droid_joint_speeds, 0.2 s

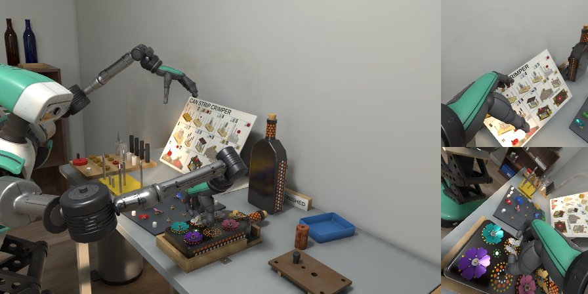R joints 120 47 -87 63 128 -101 -87, 602 -261 58, 0 0 -100, -35 94 0, 26, tips 16 18 106, 16 76 108, 6 43 74, -10 41 65, -21 40 59. L joints 140 55 -80 80 91 -75 35, 666 265 296, 20 -31 -93, -98 -4 -19, 96, tips 15 12 123, 21 -106 124, 4 -106 125, -13 -107 122, -28 -104 102. Torso joints 76. Base. Camera 354 -1146 555, 31 90 -30, 95 -31 4

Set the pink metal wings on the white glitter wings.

[0.01, -0.01, 0.01, -0.02, 0.00, -0.02, 0.01, 0.72, 0.000, 0.000, 0.000, 0.000, 0.000, 0.000, 0.000, 0.000, 0.000, 0.000, 0.000, 0.000, 0.000, 0.000, 0.000, 0.00, 0.00, 0.00, 0.00, 0.00, 0.00, 0.00, 0.00, 0.000, 0.000, 0.000, 0.000, 0.000, 0.000, 0.000, 0.000, 0.000, 0.000, 0.000, 0.000, 0.000, 0.000, 0.000, 0.000, 0.000, 0.000, 0.00]
